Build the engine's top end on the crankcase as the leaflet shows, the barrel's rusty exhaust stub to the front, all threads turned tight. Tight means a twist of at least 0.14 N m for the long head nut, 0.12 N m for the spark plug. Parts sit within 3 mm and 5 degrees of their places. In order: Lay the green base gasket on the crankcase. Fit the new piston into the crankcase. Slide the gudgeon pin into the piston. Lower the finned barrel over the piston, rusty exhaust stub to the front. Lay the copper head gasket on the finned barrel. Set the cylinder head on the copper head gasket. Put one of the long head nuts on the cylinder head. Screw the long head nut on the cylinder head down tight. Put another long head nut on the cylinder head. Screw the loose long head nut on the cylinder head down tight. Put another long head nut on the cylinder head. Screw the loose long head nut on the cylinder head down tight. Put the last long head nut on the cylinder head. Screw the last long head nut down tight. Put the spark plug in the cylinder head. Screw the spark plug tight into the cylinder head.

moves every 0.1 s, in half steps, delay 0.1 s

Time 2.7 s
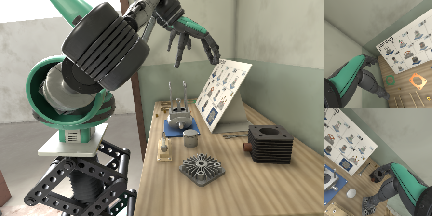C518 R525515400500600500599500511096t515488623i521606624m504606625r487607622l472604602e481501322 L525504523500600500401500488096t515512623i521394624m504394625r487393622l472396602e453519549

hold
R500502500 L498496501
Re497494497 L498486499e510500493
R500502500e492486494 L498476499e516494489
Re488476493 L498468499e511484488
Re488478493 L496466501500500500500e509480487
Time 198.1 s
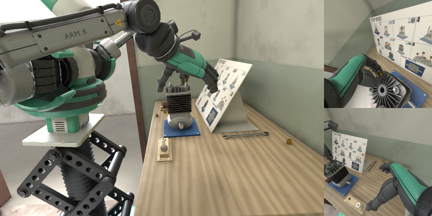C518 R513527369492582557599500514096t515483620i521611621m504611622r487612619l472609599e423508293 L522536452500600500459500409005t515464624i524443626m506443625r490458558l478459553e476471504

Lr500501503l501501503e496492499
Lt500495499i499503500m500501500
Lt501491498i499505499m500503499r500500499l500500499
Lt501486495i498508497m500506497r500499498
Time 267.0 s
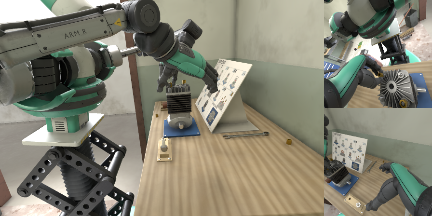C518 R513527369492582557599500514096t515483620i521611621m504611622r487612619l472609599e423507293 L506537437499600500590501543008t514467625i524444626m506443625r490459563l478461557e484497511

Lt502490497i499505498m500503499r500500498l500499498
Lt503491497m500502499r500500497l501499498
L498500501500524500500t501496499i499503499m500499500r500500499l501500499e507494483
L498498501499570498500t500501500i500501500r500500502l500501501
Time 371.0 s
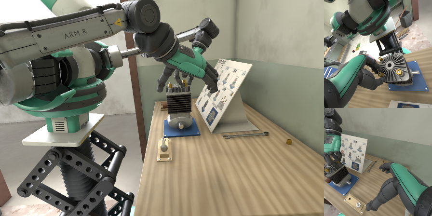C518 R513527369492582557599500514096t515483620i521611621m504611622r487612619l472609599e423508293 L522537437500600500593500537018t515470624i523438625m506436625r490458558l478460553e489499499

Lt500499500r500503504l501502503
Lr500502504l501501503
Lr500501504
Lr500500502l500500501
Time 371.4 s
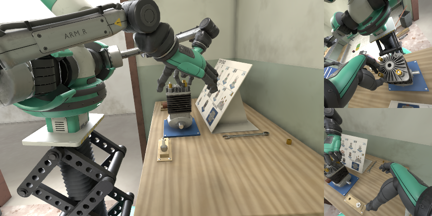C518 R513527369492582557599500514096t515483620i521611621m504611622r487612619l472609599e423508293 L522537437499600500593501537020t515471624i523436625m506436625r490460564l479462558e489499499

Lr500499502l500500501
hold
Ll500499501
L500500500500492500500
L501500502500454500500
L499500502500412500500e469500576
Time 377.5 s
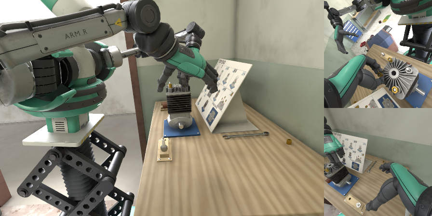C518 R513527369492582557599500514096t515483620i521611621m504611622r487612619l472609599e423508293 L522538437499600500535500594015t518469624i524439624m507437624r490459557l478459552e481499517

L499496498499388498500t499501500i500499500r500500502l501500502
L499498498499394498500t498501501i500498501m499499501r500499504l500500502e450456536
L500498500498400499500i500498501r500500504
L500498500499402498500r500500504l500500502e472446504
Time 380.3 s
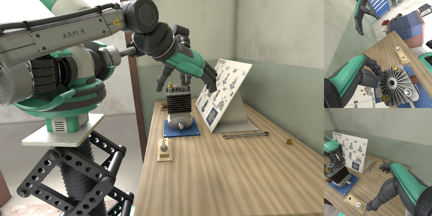C518 R512527369492582557599500514096t515483620i521611621m504611622r487612619l472609599e423508293 L521537437500600501497499600001t521460623i523447623m506442624r490458556l478458551e472498527

L507504496496618501500t488485493i499504498m500509496e561514419
L507504494498618501500t488482492i499505498m500510496e561506404
L505504494499618502500m500510495e553496399
L504504493499604502500t495489496i500503499m500507497
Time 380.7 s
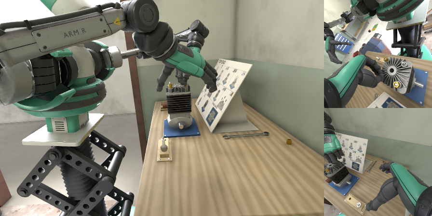C518 R512526369492582557599500514096t515483620i521611621m504611622r487612619l472609599e423507293 L521537438501600500572499569000t521460623i523447623m506442624r490457556l478458551e484501512

L503502491499562502500t498498499i500501499m500502499
L502502491499524502500t498503500i500499500m500499500
L500502494t496504501i499499500m500498501
Lt496504501i500498500m500497500
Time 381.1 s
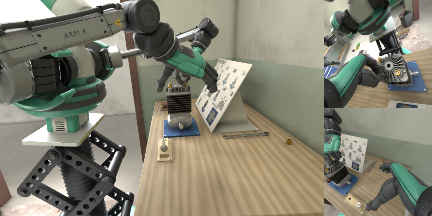C518 R512527369492582557599500514096t515483620i521611621m504611622r487612619l472609599e423507293 L522537438500600501593500538002t524460622i523445623m506441624r490457556l478458551e489501500

Lt496504501i500498500m500497500
Li500498500
Lt496502500
hold
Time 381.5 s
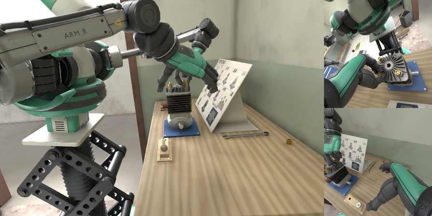C518 R513527369492582557599500514096t515483620i521611621m504611622r487612619l472609599e423507293 L522537437500600501593500538010t521466624i523442623m506438624r490457556l478458551e489501499

Lt498499499
hold
Lt499498499
Li500501499
Lt499497499i499502499
Lt500497499
Lt500496499
hold
L500498500500488500500i500503499
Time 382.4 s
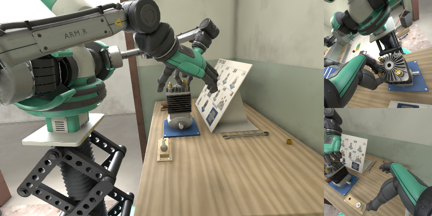C518 R513527369492582557599500514096t515483620i521611621m504611622r487612619l472609599e423507293 L522538437499600500593501537011t519466623i522441623m506438624r490457556l478458551e489501499

L500498500499452498500t501496499e482496545
L498498501500418500500t501495499
L498498501500402500500
L498498501500398500500i500503499e450492584
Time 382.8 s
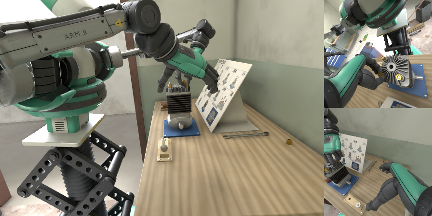C518 R513527369492582557599500514096t515483620i521611621m504611622r487612619l472609599e423508293 L522538437500600500577500564011t519466623i523442623m506438624r490457556l478458551e486500507

L498498499500398500500t502494498
L499498498500400500500
L501498498498400501500t501495498e446478558
L501498498498398499500t495502501i501493503m500502501r500503510l501503509
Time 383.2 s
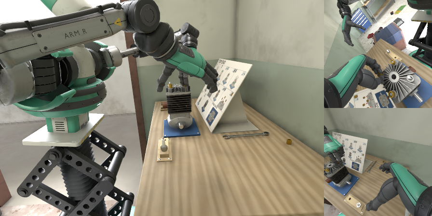C518 R513527369492582557599500514096t515483620i521611621m504611622r487612619l472609599e423508293 L522537437499600501514499599009t520465623i523443622m506438624r490457556l478458551e476499523

L501496498499400498500t495504501i501492503m500503501
L501496498500412500500m500504501
L501498498498446501500t498500500i500499500m500499500
Lt500485496i499508498m499505497r500500499l500499499
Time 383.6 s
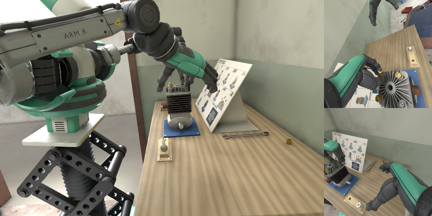C518 R513527369492582557599500514096t515483620i521611621m504611622r487612619l472609599e423508293 L522537437500600500443500582016t516469624i524436625m506441625r490460566l479461560e467491530

L500500500500496500500t502471489i498514496m499511494r500500497l500500497
L500500500500508500500t504464483i497517494m499515492l501500497e501498498
L501500498500542500500i498511495r500500497l501500497e509510495
L503500497500578500500t503468484i498510496m500515493r500500497
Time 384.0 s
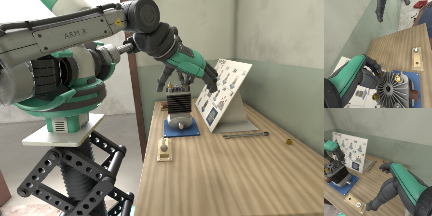C518 R512527369492582557599500514096t515483620i521611621m504611622r487612619l472609599e423508293 L522537437500600499442500581004t516464623i523445623m506444623r490460563l479461557e466491530

L503500497500598500500i498511495l500500498
L501500496501602502500t499469484r500500497l500500498e547528461
L495500497499604502500t494469485m496513493l500499498
L496500499498604501500t490473487i498511496m496510494r500499497l500499498
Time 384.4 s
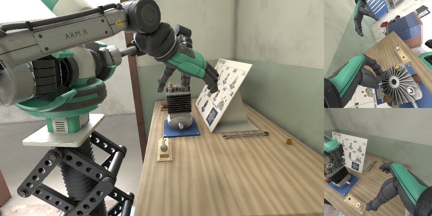C518 R513527369492582557599500514096t515483620i521611621m504611622r487612619l472609599e423508293 L523537437500600500500500600002t526462623i523444623m509446623r490460560l479461555e473497525

L496500501500602500500t492474488m497510495l500499498e555512425
L499498502500600500500t491483492m498507497l500499498
L501498502500600500500t491489495i499511496r500499499e545496413
L501498502500594500500t492493498i499510497m500501500
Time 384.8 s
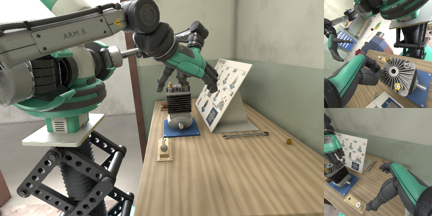C518 R513527369492582557599500514096t515483620i521611621m504611622r487612619l472609599e423508293 L522538436500600499574501567000t528448618i522443624m505455620r490459557l478459552e486500506

L502498501500560500500t490500500i500506498m500495502r500500501l500500501
L502500501502524499500t489513505i501499500m501487505r499499504l501502503
Lt488522506i501494501m501484505r500501505l500501504
L507500502t489524506m501486503l500501504
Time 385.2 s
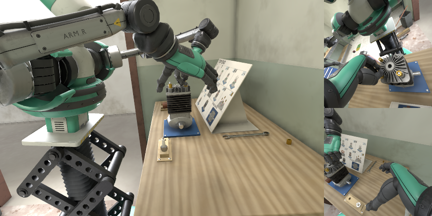C518 R512527369492582557599500514096t515483620i521611621m504611622r487612619l472609599e423507293 L521537437499600500593501536000t527450619i523441625m505447623r490459560l479460554e489500500

Lt487526506r500502504
Lt485528506
Lt484524503r500500502l501500502
L503502497500498500500t494505500r500500502
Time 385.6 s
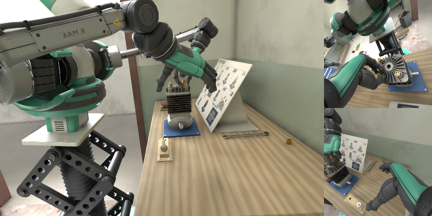C518 R513527369492582557599500514096t515483620i521611621m504611622r487612619l472609599e423507293 L522537437499600500593501536025t514476625i524436626m506436625r490461564l478461557e489500499

Lt502494499r500499502
Lt505490499l500500502
hold
hold
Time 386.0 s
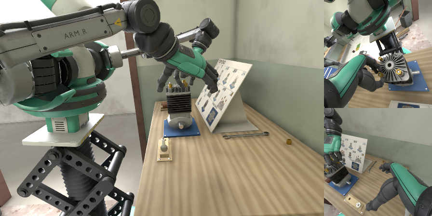C518 R513527369492582557599500514096t515483620i521611621m504611622r487612619l472609599e423507293 L522537437500600500593501537023t513474624i524436626m506436625r490460566l479461559e489500499

hold
hold
hold
L498498501500458500500
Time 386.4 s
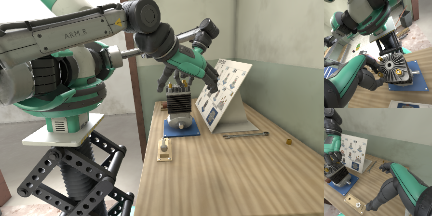C518 R513527369492582557599500514096t515483620i521611621m504611622r487612619l472609599e423507293 L522537437500600500593501537020t515471624i524436626m506436625r490460566l479461560e489500499

L500500500500414500500t500499500i500504499m500502500e470500574
L501500502500396500500t500497500i500506499m500505500
L499498502500400500500t500497500i500505500e452490583
L498496501498436501500t500496500i500504500m500505500
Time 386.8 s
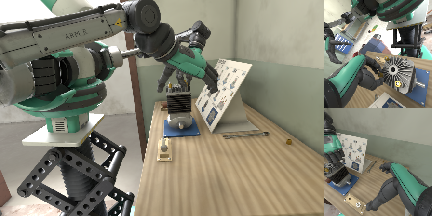C518 R513527369492582557599500514096t515483620i521611621m504611622r487612619l472609599e423508293 L522538437500600500558500581014t515470624i524441625m506439625r490460566l479461560e484500511

L498498499498474501500t500496500i500504500m500505500
Lt500496500i500505500m500505500
L501500498500506500500t500501500i500504500m500505500
L500500500500544500500i500503500m500505500
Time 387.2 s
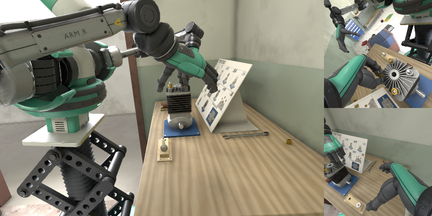C518 R513527369492582557599500514096t515483620i521611621m504611622r487612619l472609599e423508293 L522537437499600500541500591008t515468625i524445626m506445625r490460566l479461560e480499518

L500500500499582498500t500491497i499504498m500503498r500500499l500500499e541504434
L500500500500602500500t502476492i497510496m499508495r500500497l500500497
L500500500500598500500t503470489i496513494m499510494l501500497
L500500500500564500500t504470487i496517492m499510494r500500497
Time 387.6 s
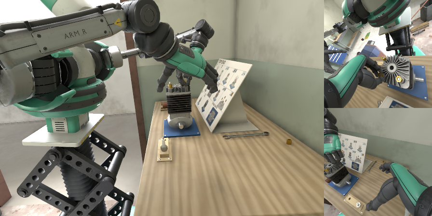C518 R513527369492582557599500514096t515483620i521611621m504611622r487612619l472609599e423508293 L522537437500600500584500554004t515465624i524444626m506448624r490460564l478461558e486500506

Lt502477491i497515494m500507496l501500499e508494477
Lt499493498i499506498m500501499r500500501l499500500
Lt499502500i499499500m500498500l499500501
Lt498503500i499499500m500497501
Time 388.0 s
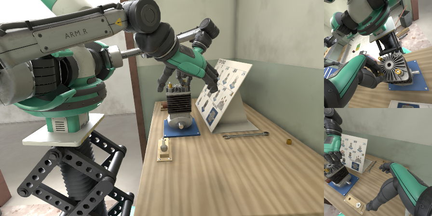C518 R513527369492582557599500514096t515483620i521611621m504611622r487612619l472609599e423507293 L522537437500600500593500537004t517465624i525443626m506449623r490460564l478461557e489500499

Lt499503500i499498500m500497501
Lt499502500i499498500m500497501
Lt499505500i500493500m500492501
Lt499505500i500493499m500491500r500500501l501500501
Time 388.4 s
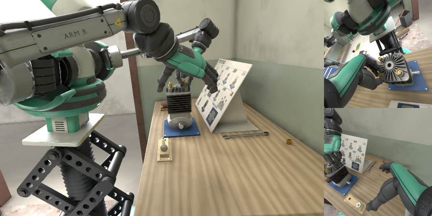C518 R513527369492582557599500514096t515483620i521611621m504611622r487612619l472609599e423508293 L522537437500600500593500537012t516469624i524439626m506444625r490460564l478461558e489500499

Lt500503500i500496499m501492500
Lt500499500r500500501l501500501
Lm500498501r500500501l500500501
Lm500499501
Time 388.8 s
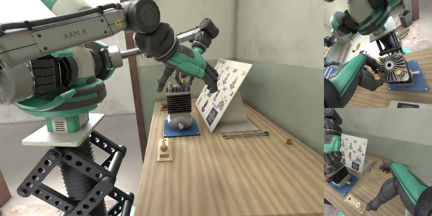C518 R513527369492582557599500514096t515483620i521611621m504611622r487612619l472609599e423507293 L522537437500600500593500537020t515471624i524435625m506436625r490460565l479461559e489500499

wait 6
L500498500500474500500
L500498500500446500500t500498500i500502500m500503500
L498500501500434500500t500496500i500504500m500505500e475498557
L499500502500438500500i500504500m500506500
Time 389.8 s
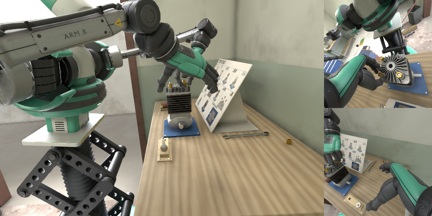C518 R513527369492582557599500514096t515483620i521611621m504611622r487612619l472609599e423508293 L522537437500600500581500559017t515469624i524436625m506437626r490460566l478461559e486500507

L498498501498460501500t500496500i500504500m500506500
L499498498498484501500t500501500i500504500m500506500
Li500505500m500506500
L499498498500506500500i500505500m500506500
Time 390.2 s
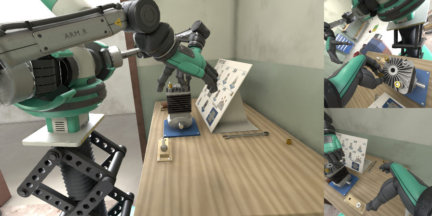C518 R513527369492582557599500514096t515483620i521611621m504611622r487612619l472609599e423508293 L522537437500600500564501576010t515468625i524441625m506444626r490460566l478461559e484500511

L498498501500528500500i500505500
L499500502500552500500m500501499
L501500502500564500500t501487497i499505498m499506496r500500499l501500499e525498444
L502500499500562500500t502476492i497511495m499512493r500500497l501500497
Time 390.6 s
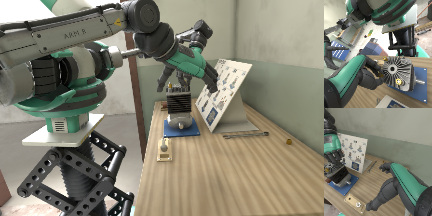C518 R513527369492582557599500514096t515483620i521611621m504611622r487612619l472609599e423508293 L522537437500600500578501563008t515469624i524445626m506448626r490460566l478461559e486501507

L502500499500540500500t503472488i496514493m499514492
L500500500500516500500t502479492i497512495m499510495l500500499
Lt499493498i499505499m499502499r500500501l500500501
Lt499503501i501501500m501493503r500500502l500500502
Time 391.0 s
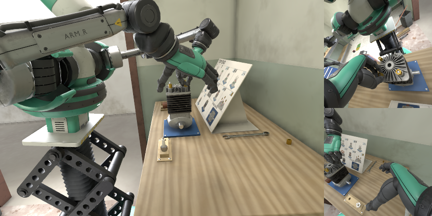C518 R513527369492582557599500514096t515483620i521611621m504611622r487612619l472609599e423508293 L522537437499600499593501537000t517464624i524443626m505456622r490460563l479461557e489500499

Li500500499m500492503
Lt499503500i500499499m500493502
Lt499503500i499498500m500495501
Lt499506499i500493500m500492500
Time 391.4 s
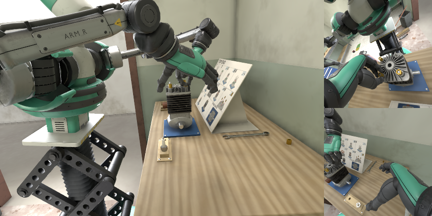C518 R513527369492582557599500514096t515483620i521611621m504611622r487612619l472609599e423508293 L522537437499600500593501537008t516468624i525442626m506448625r490460565l479461558e489500499

Lt500505500i499494500m500489501r500500501l500500501
Lt500502500
Lt500498501
Lm501498500
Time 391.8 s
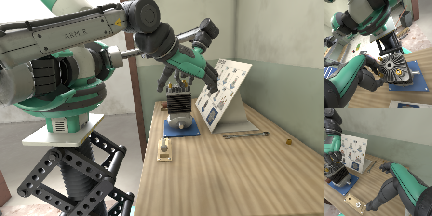C518 R513527369492582557599500514096t515483620i521611621m504611622r487612619l472609599e423508293 L522537437499600500593501537021t515473624i524436626m506438625r490460566l479461559e489500499

Lt500498500
hold
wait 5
L500486500
L500472500
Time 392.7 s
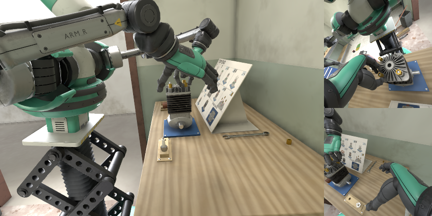C518 R513527369492582557599500514096t515483620i521611621m504611622r487612619l472609599e423508293 L522537437499600500593501537020t515470624i524435626m507436625r490460566l479461559e489500499

L498462501e497478497
L498462501
L500472500
L500490500
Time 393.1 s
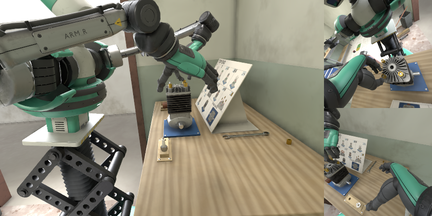C518 R513527369492582557599500514096t515483620i521611621m504611622r487612619l472609599e423508293 L522530437499600499593501537020t515470624i524435626m507436625r490460566l479461559e489497498

hold
hold
hold
Ri501499501r501499500
Rt500502501i501498502m501498501r500478502l500492505
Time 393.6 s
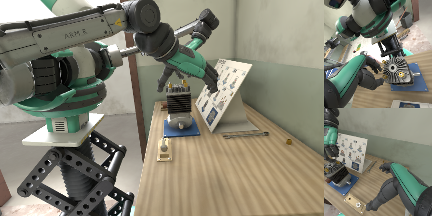C518 R513527369492582557599500514096t515483620i521611621m504611622r487612619l472609599e423508293 L522529437499600499593501537020t515470624i524435626m507436625r490460566l479461559e489496498

Rt500504502i502496502m502497502r501445490l503461508
Rt500505502i502495502m502496502r502434459l506435488
Rt500504502m501497502r502457450l506444462
Rt500502501r501485462l501472456
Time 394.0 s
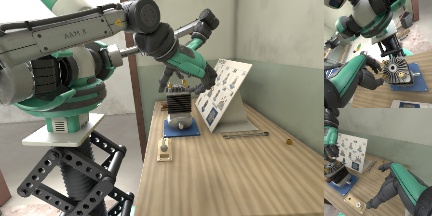C518 R513527369492582557599500514096t515487622i523606624m506608624r489545593l477553598e423508293 L522529437499600499593501537020t515470624i524435626m507436625r490460566l479461559e489497498

Rl502495473
Rr501500495
Rr501500498l501500497
Rr500500498
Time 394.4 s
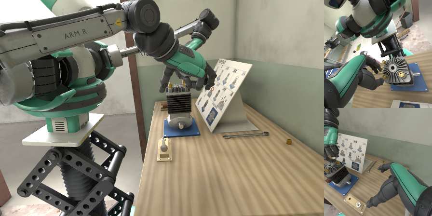C518 R513527369492582557599500514096t515488623i524606624m506607625r490540567l479539561e423508293 L522529437499600499593501537020t515470624i524435626m507436625r490460566l479461559e489497498

Rr500500499
Rt500502501i500499501m500499500
R516508506498500499500t500511501i500489501m500493500 L500494521500494500500
R539522513493500496500t500517501i500484501m500488500 L498484551500482500500
R565536520486502496500i500487500m500488500 L499476580500472500500
R581544526484502494500t500511500i500489500m500488500 L498472599500466500500e456492584
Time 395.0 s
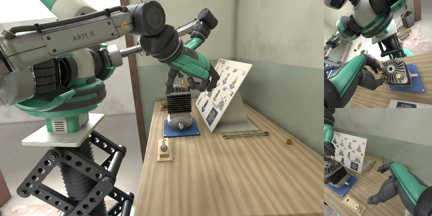C518 R516529370493583555599499514084t515499624i524595625m506600625r490540566l479539560e427508293 L522528441500600500591501542020t515470624i524435626m507436625r490460566l479461559e487497503

R590548529483502493500t500512500i500488500m500488500e590514523 L499470607500462500500e450490584
R592550529483502491500t500514500i500487500m500488500 L497472607500462500500e444494579
R592548527480502489500t500512500i500488500m500488500 L497476607501462502500
R592552527481502491500t500510500i500488500m500488500 L495482608502462501500
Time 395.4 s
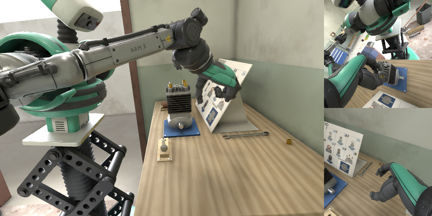C518 R537540375498590543599496513049t515516624i524577625m506582625r490540566l479539560e451513300 L521522466500600499574500567020t515470624i524435626m507436625r490460566l479461559e474496524

R594552528483504491500t500509500i500495500m501488500 L497486609502462499500
R594552528483504491500t500503500i500495500m501490500 L497492609500462500500
R592550529481504491500t500502500i500497500m500495500 L497496607501464502500e447508545
R592552527481502491500t500502499m500498499l500500499 L498498605501464502500e448504536
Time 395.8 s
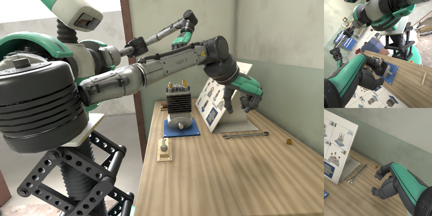C518 R554550380503594533599493513029t515525624i524569625m507569625r490540566l479539560e463516307 L521519486500600499556501583020t515470624i524435626m507436625r490460566l479461559e466498533

R592550527483502491500t501515496i499493498m499494497r500500498l500500498 L498498590502470499500
R592552527483502491500t500501500i500499500m500499500r500501500l500500499e562510573 L498500570502476499500
R593550526482504489500t500508498i500496499m500496499r500500499l501500499 L498498542500484500500
R593552526480502489500t499494502i501503501m500503502r500500501l501500501 L499500519
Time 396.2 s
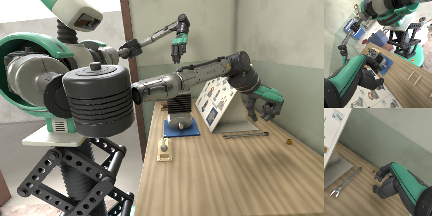C518 R576562386508598519599489513018t516532623i523564625m506565624r490540565l478539559e480519326 L520519506500600499534501594020t515470624i524435626m507436625r490460566l479461559e456499540

R589550526483502491500m500502501
R584546523483502491500l500500501
R568540519485502492500
R550528514489502493500
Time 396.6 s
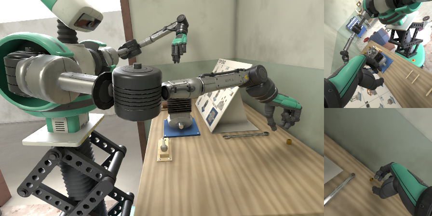C518 R595572391514599506598485514024t515528624i524566625m506566625r490540566l479539560e489522348 L520519507500600499533501594020t515470624i524435626m507436625r490460566l479461559e456499540

R531516507494502495500
hold
R504500499
hold
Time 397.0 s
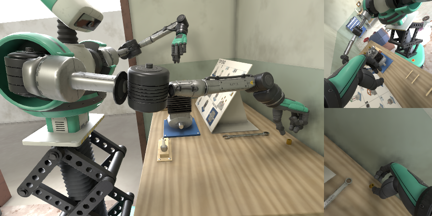C518 R600576392516599503598484514024t515527624i524566625m506567625r490540566l479539560e491523356 L520519507500600499533501594020t515470624i524435626m507436625r490460566l479461559e456499540

hold
hold
R503518495
R506536492
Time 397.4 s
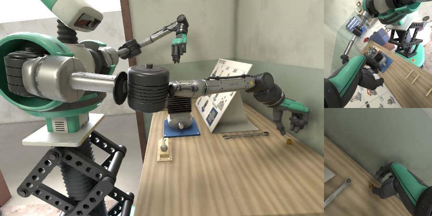C518 R601576392516599503598484513024t515527624i524566625m506567625r490540566l479539560e491523356 L520519507500600499533501594020t515470624i524435626m507436625r490460566l479461559e456499540

R507538494
R504528499
R502522499
R500520500
